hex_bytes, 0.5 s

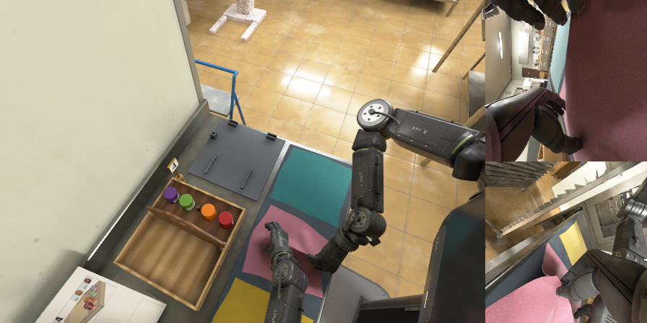R 194 795 139, -38 91 18, -42 0 -91, 0, tips 11 29 106, 14 41 105, 3 40 107, -10 38 102, -23 40 92. L 57 835 213, -50 82 29, -43 6 -90, 49, tips 13 -8 105, 18 -70 105, 3 -71 105, -11 -71 102, -23 -73 92. Base. Camera 857, -3 85 52, 100 3 0

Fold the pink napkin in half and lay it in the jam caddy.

800800800800800800FFF80080080080080080080080080080080080080080080086D80A7D47DF80181762E800800800800800800800800800800800800800800800800800800
